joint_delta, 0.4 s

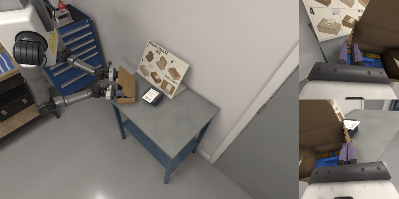R joints -19 1 -20 98 -94 -33 97, 406 -163 962, 96 -23 -16, -24 -97 -3, 2. L joints -5 6 -40 89 -86 -31 94, 444 22 961, 98 -16 -15, -16 -99 3, 13. Torso joints 584. Base. Camera 412 -1005 1949, 14 59 -79, 97 -25 -1

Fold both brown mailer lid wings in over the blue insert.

R500501498498492496507498 L488506498514496496500507
